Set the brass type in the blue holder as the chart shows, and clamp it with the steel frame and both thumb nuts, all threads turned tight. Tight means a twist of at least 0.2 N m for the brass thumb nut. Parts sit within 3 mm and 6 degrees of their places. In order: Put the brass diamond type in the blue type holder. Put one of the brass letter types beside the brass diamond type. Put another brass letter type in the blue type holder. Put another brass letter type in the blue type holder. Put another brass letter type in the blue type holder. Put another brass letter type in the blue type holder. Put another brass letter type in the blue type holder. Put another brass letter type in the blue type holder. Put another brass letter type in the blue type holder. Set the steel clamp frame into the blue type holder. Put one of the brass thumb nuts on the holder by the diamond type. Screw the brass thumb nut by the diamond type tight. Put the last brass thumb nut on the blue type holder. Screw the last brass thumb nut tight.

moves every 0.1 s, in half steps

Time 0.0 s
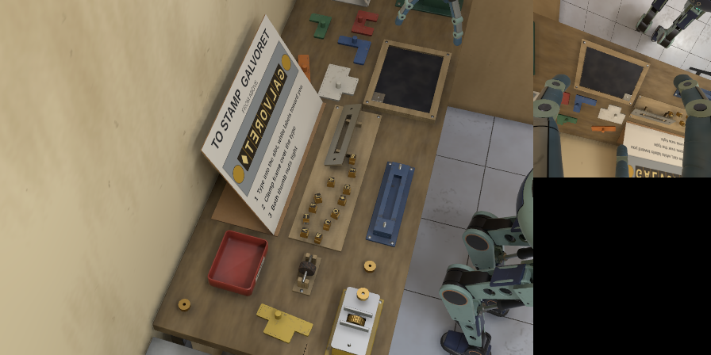C554 R588788572499600501452500412142t500418647i571541647m429541647e646703511

hold
R495504489
R483510470500502500500
R470518445500506500500
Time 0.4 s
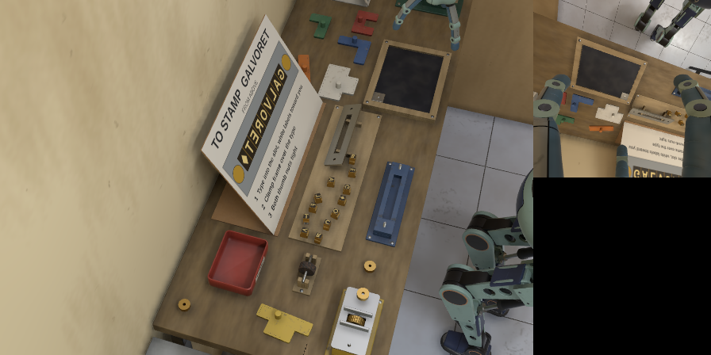C554 R586790568499600501451500413142t500418647i571541647m429541647e647702510

R457524420500508500500
R448530402500510500500
R443534395500512500500
R442534394498516501500
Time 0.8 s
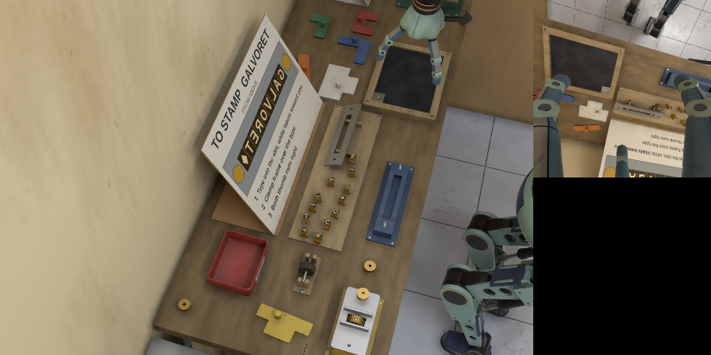C554 R576796549500600501445501416142t500418647i571541647m429541647e647702508

R440534390498516501500
R441534392498516501500
R441536392498516501500
R440536390498516501500
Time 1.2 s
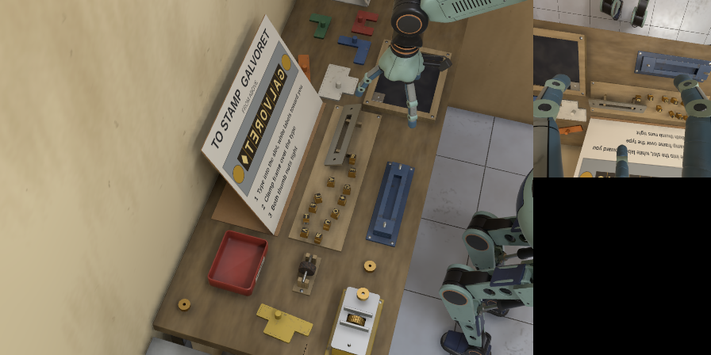C554 R562804522500600501434501425142t500418647i571541647m429541647e640704507

R440536390498516501500
R442534396498514501500
R444532400497512500500
R454526420497508502500
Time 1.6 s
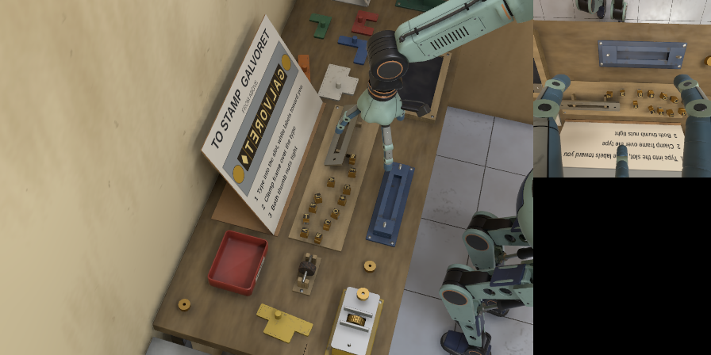C554 R550811500501600501427501432142t500418647i571541647m429541647e628708504

R469518444497504502500
R483510470498502501500
R493504490
hold
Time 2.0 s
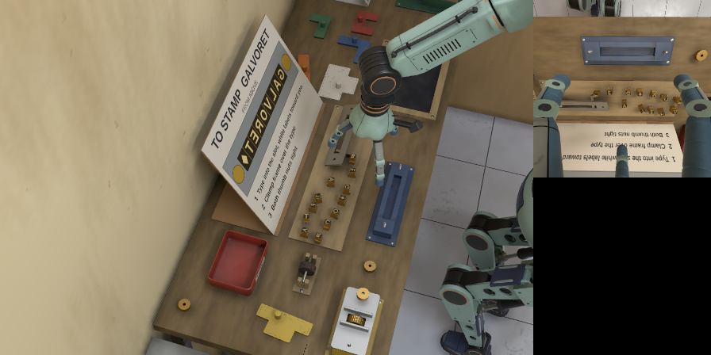C554 R546813494500600500426500433142t500418647i571541647m429541647e623710502

hold
R491516494500494500500t500507500i494497500m506497500
R479536485500484500500t500512500i490494500m510494500
R465558479500468500500t500511500i490494500m510494500
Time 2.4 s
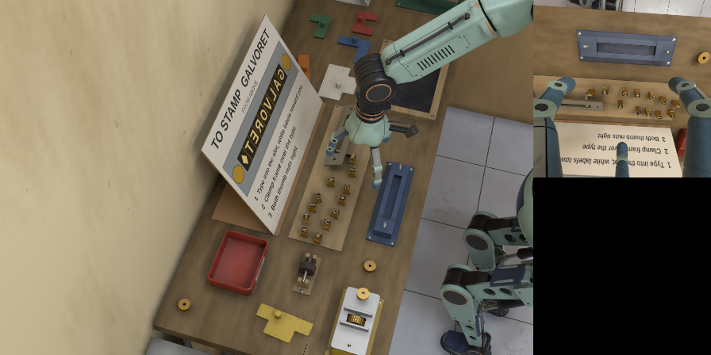C554 R543818492500600500432500427129t500427647i563536647m437536647e620712501

R456574473498454501500t500509499i491495499m509495499
R454582471498450501500t500506500i491495500m509495500
R458580473498454501500t500505500i490495500m510495500
R474566482498470501500t500505500i490494500m510494500
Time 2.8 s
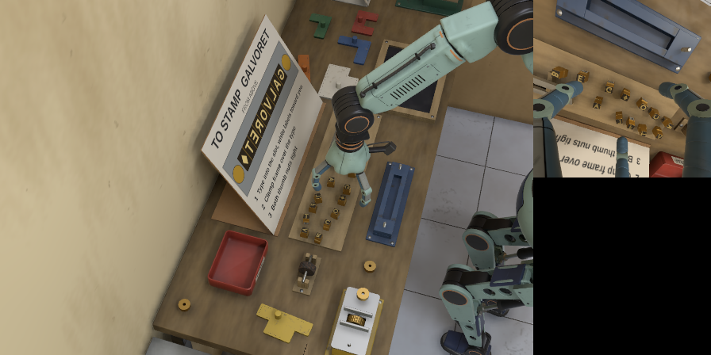C554 R535834487500600500458500409110t500435647i554531647m446531647e606722498

R490546493500486500500t500507500i490494500m510494500
R497522500t500508500i490494500m510494500
R500506500t500508500i490494500m510494500
Rt500508500i490494500m510494500
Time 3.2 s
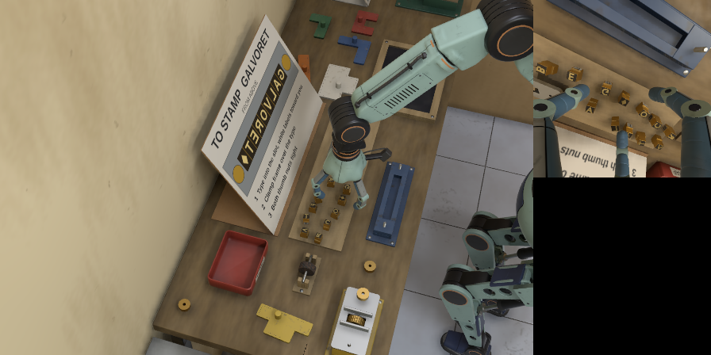C554 R534840486501600500464500407083t500445647i540523647m460523647e602725497

Rt500508500i490494500m510494500
R500500500t500509500i489494500m511494500
Rt500514500i491495501m509495501
Rt500511502i493496501m507496501
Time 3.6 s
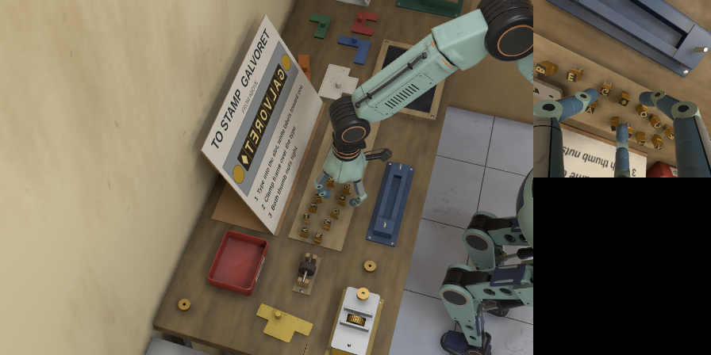C554 R534840486500600500464500407056t500458647i529517647m471517647e602725497

Rt500514501i492495501m508495501
Rt500522495i491495500m509495500
Rt500526490i490494499m510494499
Rt500525488
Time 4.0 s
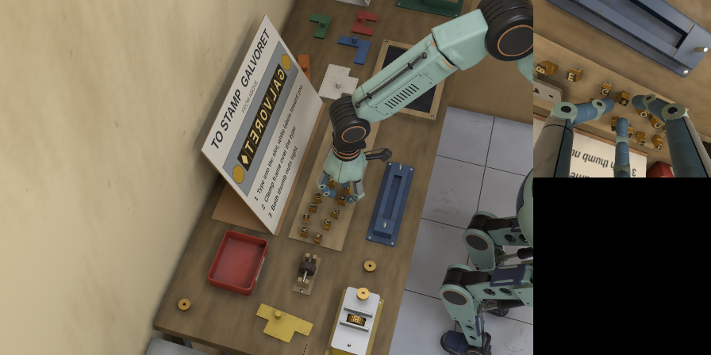C554 R534840486500600500464500407024t500484641i519511647m481511647e602725497

Rt500521488
Rt500517489
Rt500515490
Rt500513491
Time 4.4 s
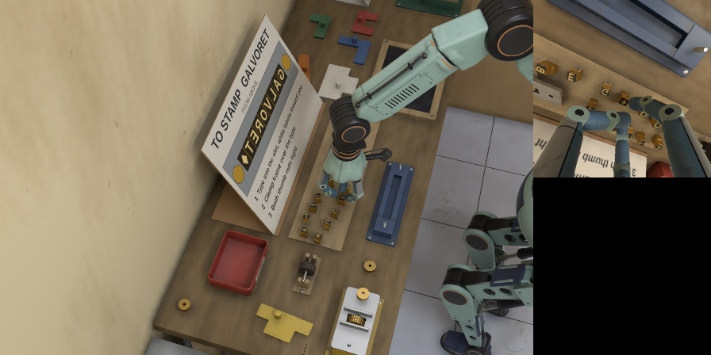C554 R534840486500600500464500407013t500506628i516509647m484509647e602725497

Rt500512492
Rt500511492
Rt500512487
R501506502t500513485
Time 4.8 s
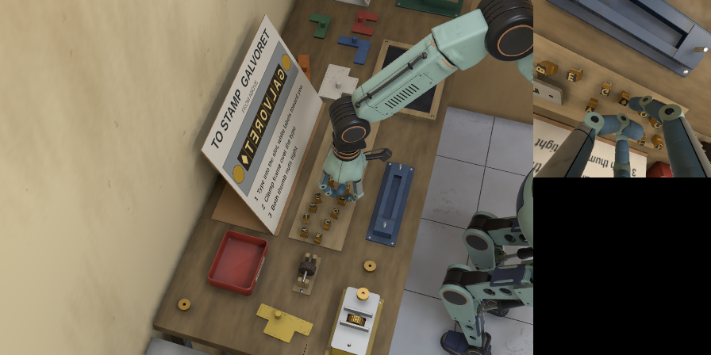C554 R534840486500600500464500407022t500519618i516509647m484509647e602725497

R505518506t500508489
R507524510t500504493
R505524506t500501496
R502520503t500500496
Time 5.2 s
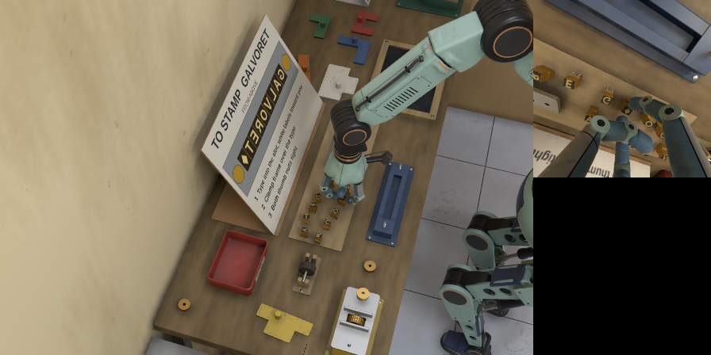C554 R535845487500600500464500407027t500527605i516509647m484509647e601726498

Rt500500496
Rt500500496
hold
hold
Ri495497500m505497500
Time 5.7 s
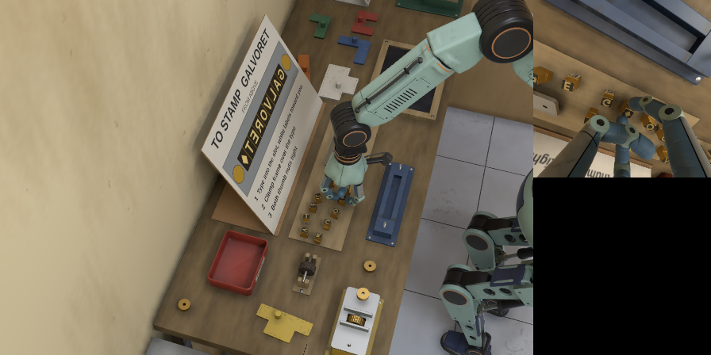C554 R535845487500600500464500407027t500528601i516509647m484509647e600727498

Rt500501501
hold
Rt500501501
Rt500500501i496499498m504499498
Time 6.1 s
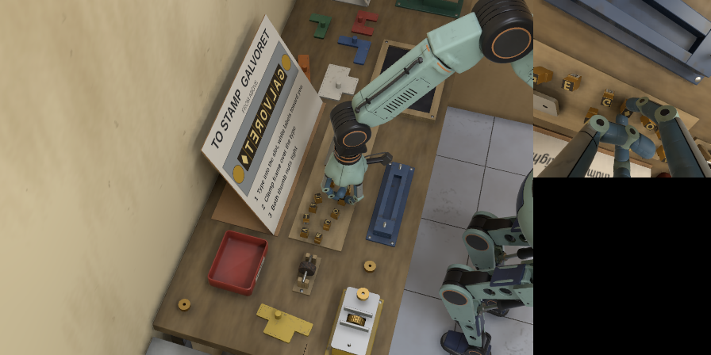C554 R535845487500600500464500407023t500528602i513507648m487507648e600727498

Ri495498497m505499497
Ri493498497m506499497
Ri493499496m507499496
Ri492500496
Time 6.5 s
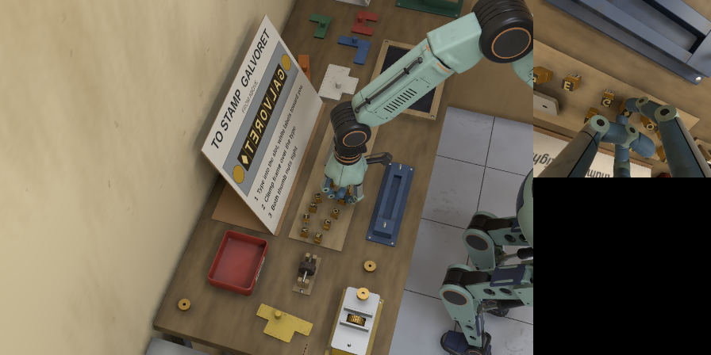C554 R535845487500600500464500407022t500528603i513506647m487507647e600727498

Ri491500496m508499497
hold
hold
R500476500
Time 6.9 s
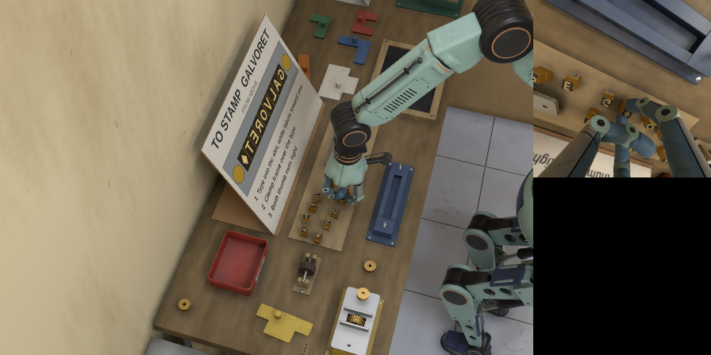C554 R535845487500600500464500407022t500528603i512507646m487507647e600727498

R505454496
R531450482498496501500
R564458466498494501500
R587474454500494500500
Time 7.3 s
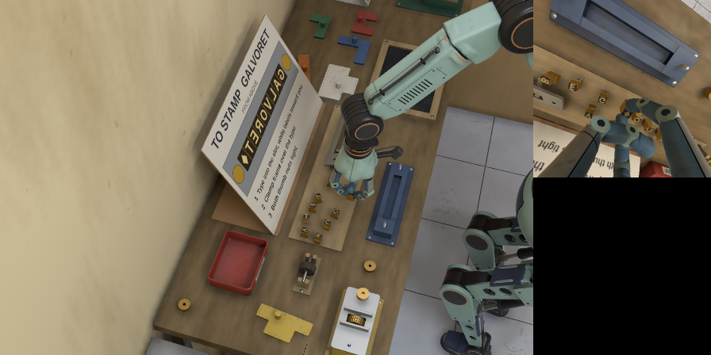C554 R541836484499600499466499406022t500528602i512507646m487507647e609719497

R595492450502492499500
R579506459
R551510475499498498500
R523508488
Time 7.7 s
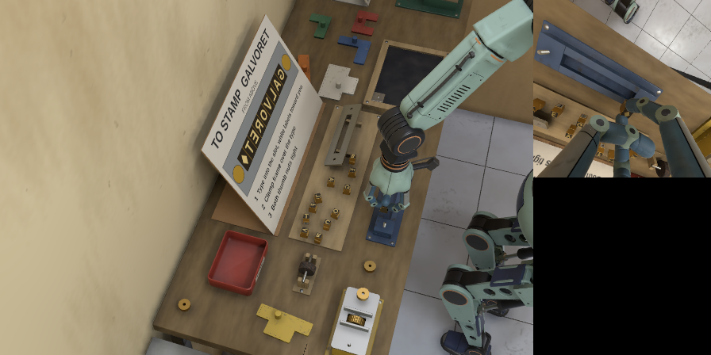C554 R557836476499600500470500405022t500528602i512507646m487507647e618713495

hold
hold
hold
hold
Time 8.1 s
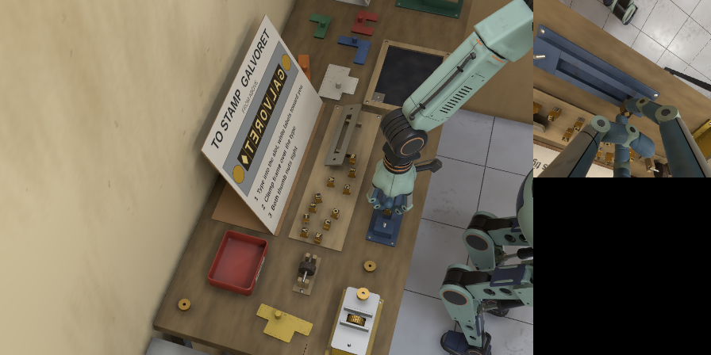C554 R559836475500600500470500405022t500528603i512507646m487507647e618713495

R501504502500498500500
R503508500
R502512499
R500512500
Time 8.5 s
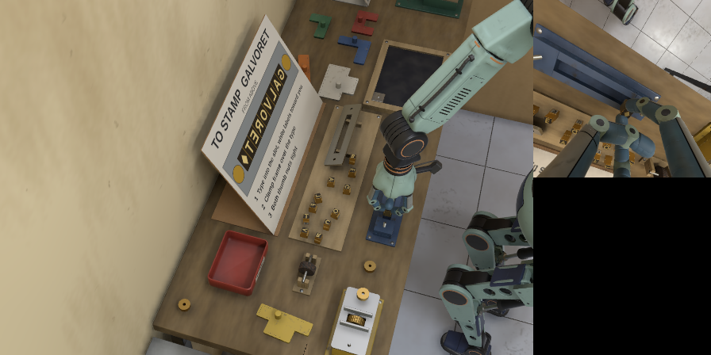C554 R559838475500600500471500404022t500528602i512507646m487507647e617714495

R500510500
R500510500
R500512500
R500512500
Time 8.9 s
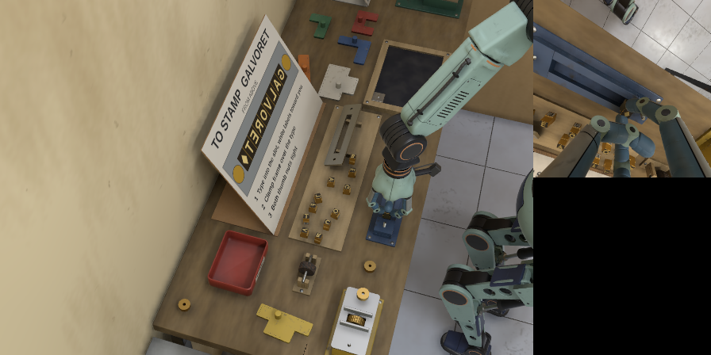C554 R559841475500600500471500404022t500528603i513507646m487507647e616715495

R499510498
R498510497
R499508496
hold
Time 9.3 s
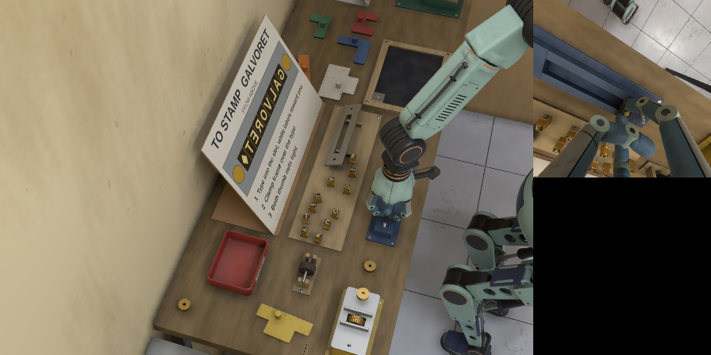C554 R559843474500600500471500404022t500528602i513507646m487506647e614716494

hold
hold
Ri506503500m494503500
Rt500500498i506504499m494504499
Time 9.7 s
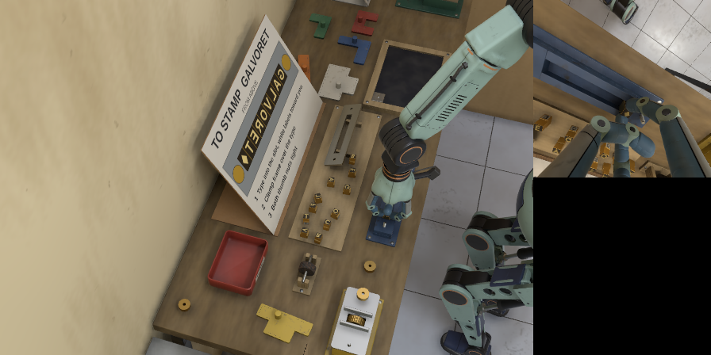C554 R559843474500600500471500404024t500528603i514508646m485507646e614716494

hold
Ri503502500m497502500
Ri500500501m500500501
Rt500500501i499499501m502500501
Rt500500502
hold
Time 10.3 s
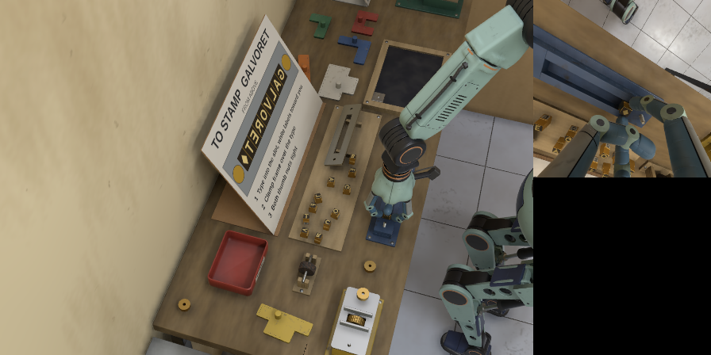C554 R559843474500600500471500404029t500528602i517510646m483510647e614716494

hold
R496480501500502500500
R487462499500508500500
R452468498500534500500
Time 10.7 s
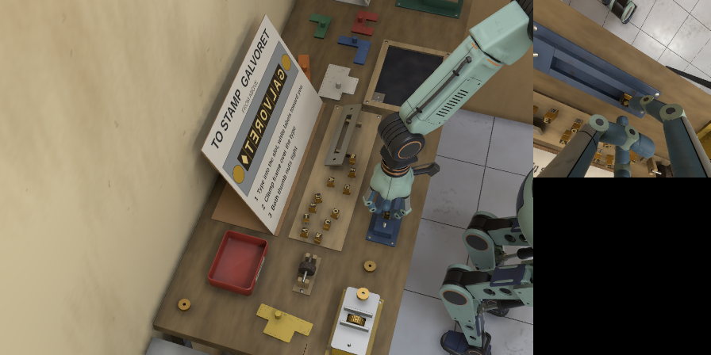C554 R557837474500600500465499406028t500528603i517509646m484510647e616714495

R414484498502562499500
R399496497502582499500
R403500496501590502500
R406500497501594502500
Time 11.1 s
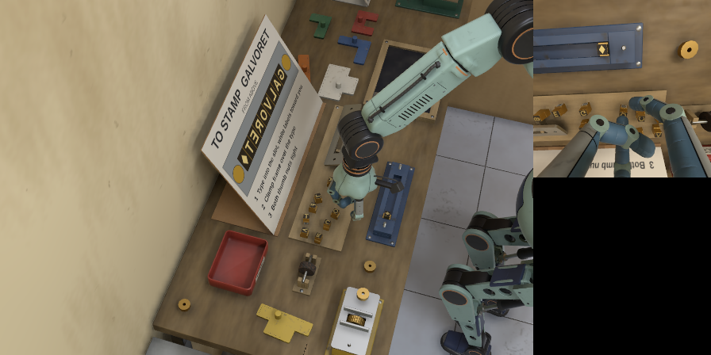C554 R536836473500600500417500444029t500528602i517509646m484510647e605722493

R406500497501594502500
R402502498501588502500
R404504498501576502500
R430516499500550503500
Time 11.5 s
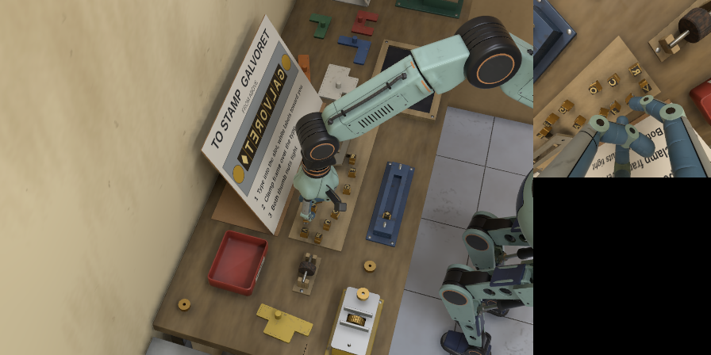C554 R516837473501600500400501501028t500528603i517509646m484510647e593735490

R463526500500524503500
R487518499500508503500
hold
R500500500
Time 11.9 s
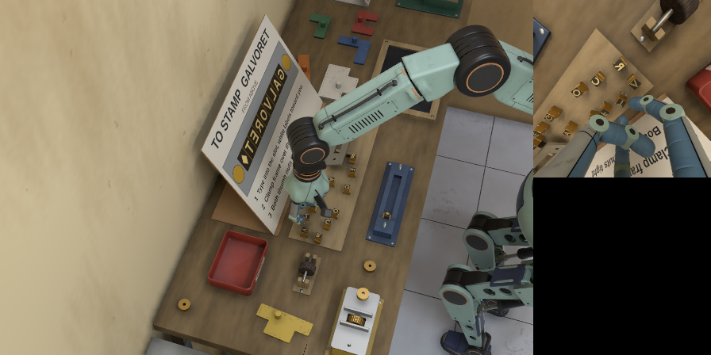C554 R513840472500600500400500508029t500528602i517509646m484510647e589740490

hold
R501502502
R510510500
R517520500
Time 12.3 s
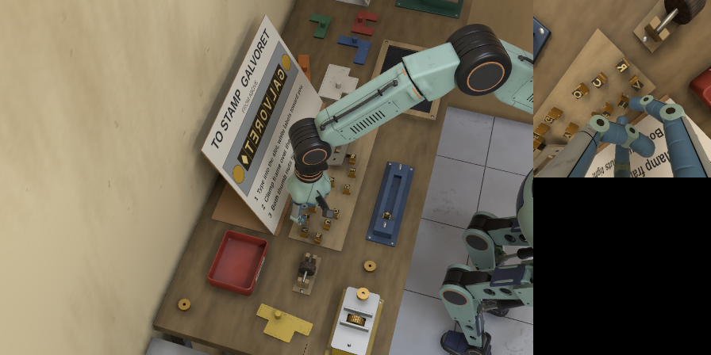C554 R514842473500600500400500508028t500528603i517509646m484510647e590740490

R513524501
R504522499
R502514499
hold
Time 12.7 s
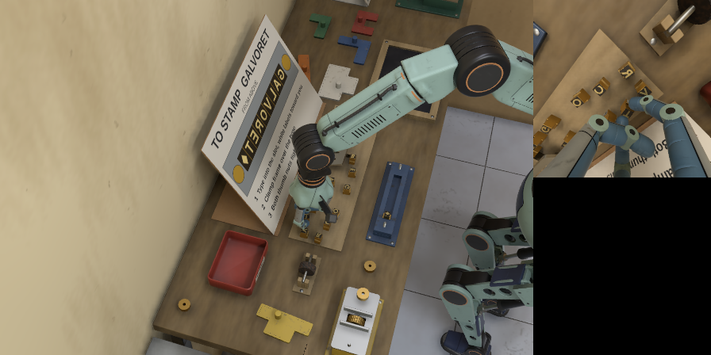C554 R515845473500600500400500508028t500528602i517509646m484510647e589740490

hold
Ri495498501m505497500
hold
Ri495498500
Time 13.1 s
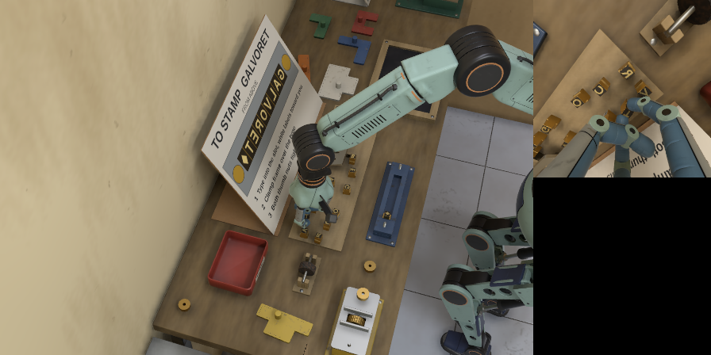C554 R515845472500600500400500508024t500528603i514508647m486508647e589740490

hold
Ri496498498m503498499
Ri495497497m505497498
Ri493497497m506497498
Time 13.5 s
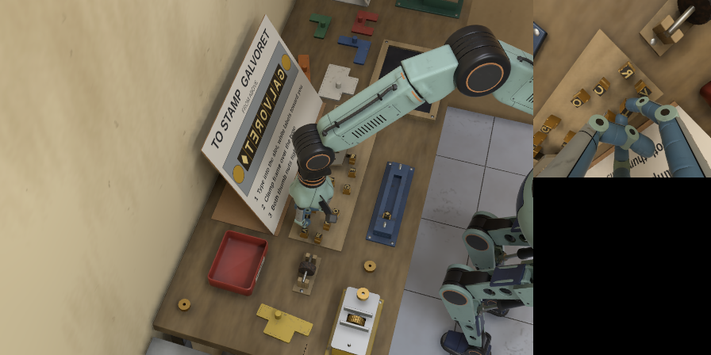C554 R515845472500600500400500508022t500528603i513507647m487507647e589740490

Ri492497497m507498497
Rm507499497
Ri491499496m508501496
hold
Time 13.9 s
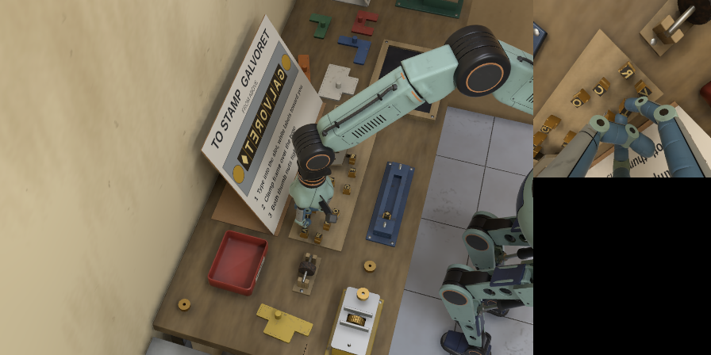C554 R515845472500600500400500508021t500528603i513505647m487506647e589740490

hold
R500480500
R504460502502496499500
R528450504500476500500
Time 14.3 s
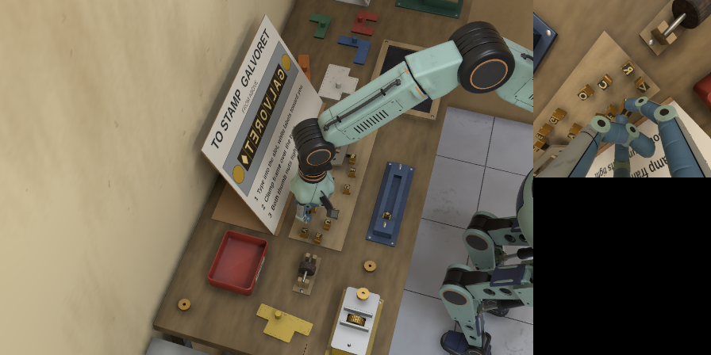C554 R516840473500600500400500504022t500528602i512506647m487507647e591738490

R558454508500450500500
R584468510499426498500
R597488511499410498500
R601498513499404498500
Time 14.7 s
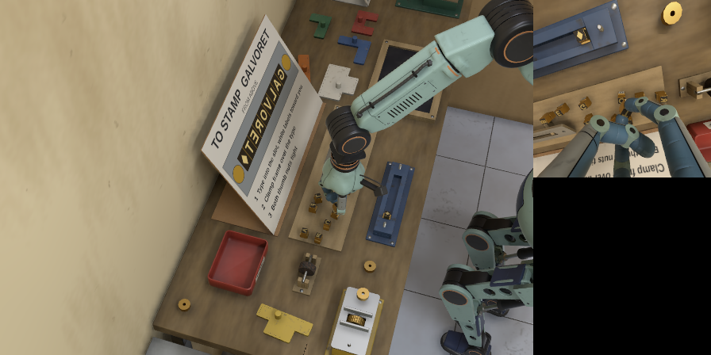C554 R534835475499600500414499449022t500528602i512506647m487507647e603725493

R601500513500404497500
R603500512500408497500
R600500511499416498500
R579504509499442498500
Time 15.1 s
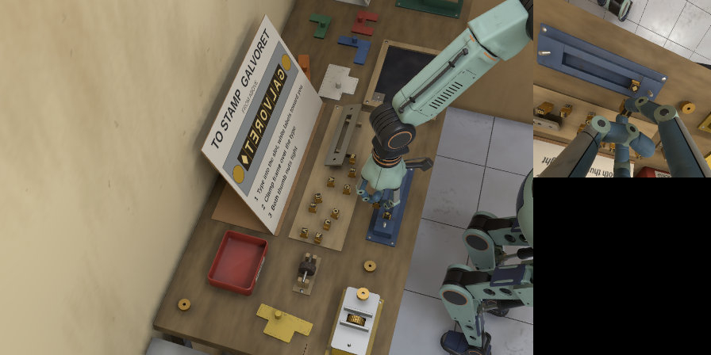C554 R555835478499600499461499408022t500528603i512506647m487507646e616714496

R552510507502468499500
R522508503502488499500
hold
hold
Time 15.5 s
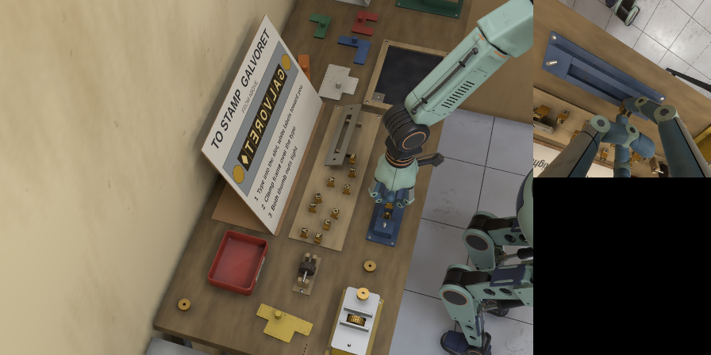C554 R560836478500600500470500405022t500528602i512506647m487507646e619712497

R499500498
R500504497499506498500
R502508499499510498500
R500510500500512500500
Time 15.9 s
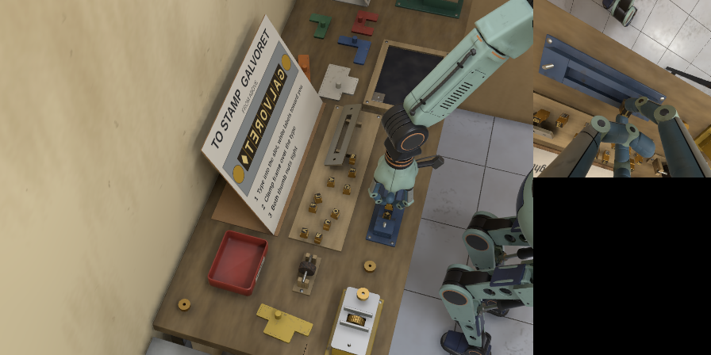C554 R560837478500600500466500406022t500528603i512506647m487507647e619713497

R500510500500510500500
R500510500
R500512500
R500512500
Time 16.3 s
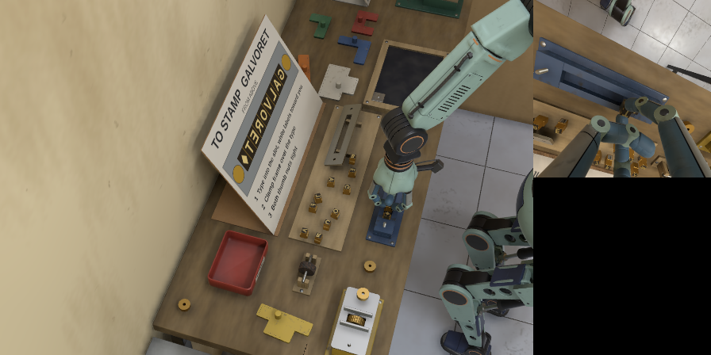C554 R560839478500600500462500408022t500528602i512506647m487507646e617714496

R500510500
R500508500
R499508498
R499510496
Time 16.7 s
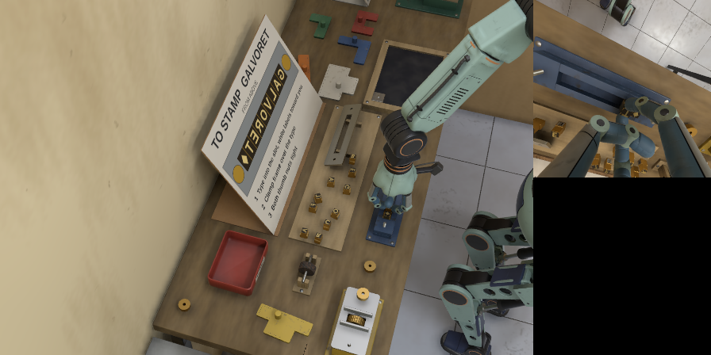C554 R560842478501600500462500408022t500528603i513506647m487507646e616714496

R498508494
hold
R499500498
hold
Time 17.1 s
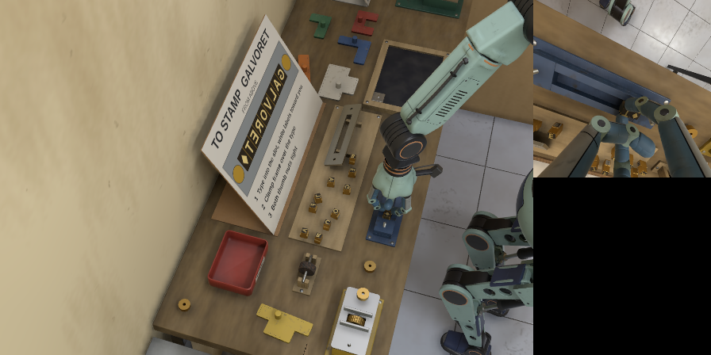C554 R560843477500600500462500408022t500528602i513505647m487507646e615715496

hold
Rt500500499i505503500m494503500
Ri506504499m494504499
Rt500500501
Rt500500501i504503500m497502500
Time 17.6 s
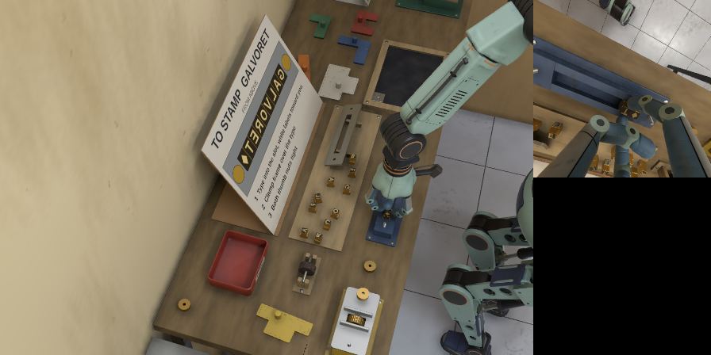C554 R560842477500600500462500408029t500528602i517508646m483510645e615715496

Ri500501501m500500501
Rm501499501
Rm502499501
hold
Ri499500500
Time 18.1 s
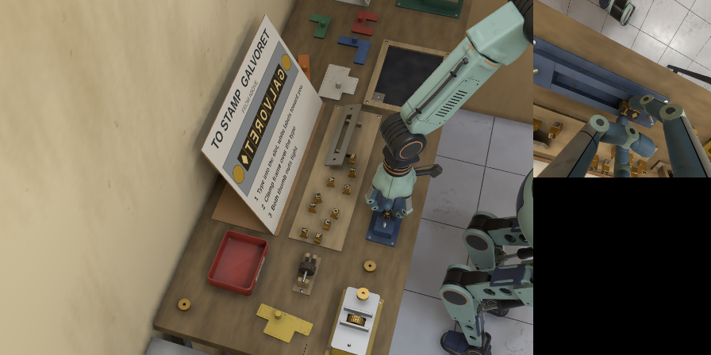C554 R560842477500600500462500408029t500528603i517509647m483510647e615715496

hold
hold
R498482501
R494466509
R477470537500494500500
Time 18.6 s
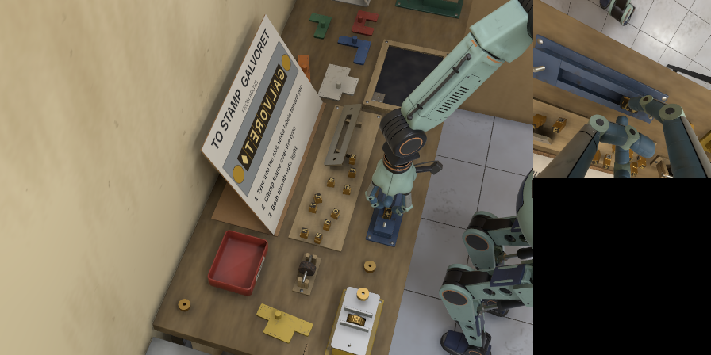C554 R559839478500600500462500408028t500529603i517509647m484510647e617714496

R457484563500486500500
R446494582500480500500
R444498586500478500500
R447500583500478500500
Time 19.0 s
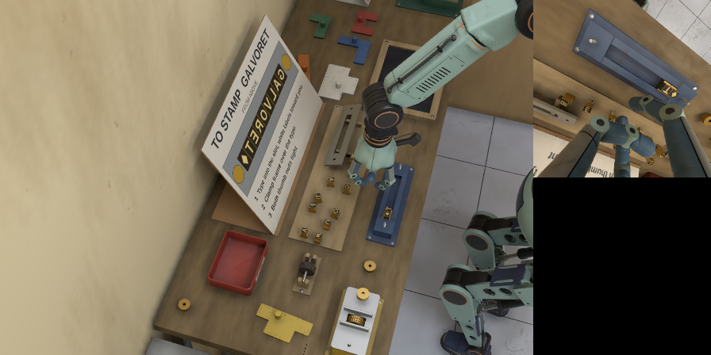C554 R549836494501600499475499403028t500528603i517509647m484510647e613716502

R451504575501482502500
R466516552503490500500
R482524526503496500500
R493518508501498502500
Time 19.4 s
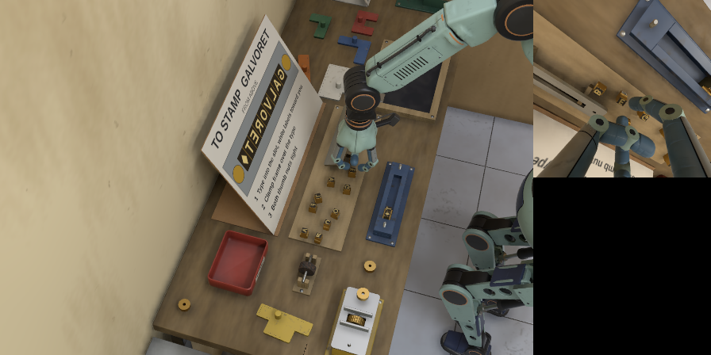C554 R541839506501600500483500401028t500528603i517509647m484510647e608721506

hold
hold
hold
R502512506500494500500
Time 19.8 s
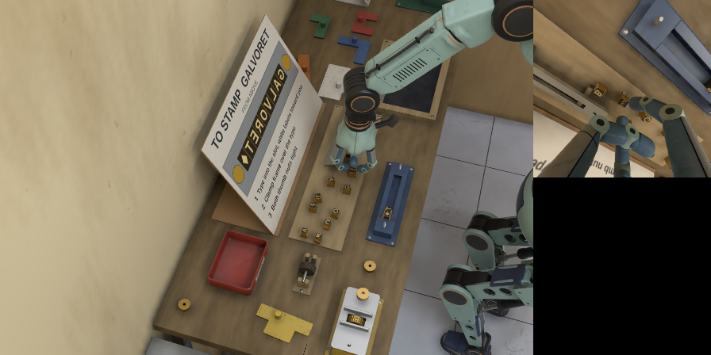C554 R541840506500600500484500401028t500528603i517509647m484510647e607721506

R501524512500490500500
R500526510500492500500
R500520503
R500512500
